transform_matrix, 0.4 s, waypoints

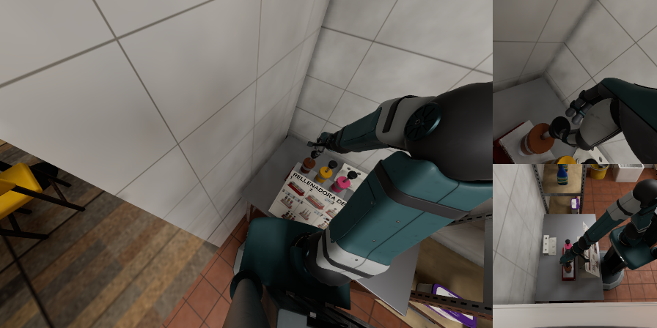R 507 -26 313, 0 2 -100, 99 -12 0, 19, tips 15 28 124, 24 64 125, 6 61 125. Base. Camera 5 189 931, 49 12 -86, 24 -97 0
matrix: 0.118 0.993 0.001 0.507 0.993 -0.118 0.019 -0.026 0.019 -0.001 -1.000 0.313; gripper: 0.019; thumb: 0.015 0.028 0.124; index: 0.024 0.064 0.125; middle: 0.006 0.061 0.125
base: 0.000 0.000 0.000

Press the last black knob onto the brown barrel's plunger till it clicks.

matrix: 0.117 0.993 -0.001 0.508 0.993 -0.117 0.020 -0.026 0.020 -0.003 -1.000 0.313; gripper: 0.006; thumb: 0.015 0.036 0.124; index: 0.024 0.057 0.125; middle: 0.006 0.053 0.125
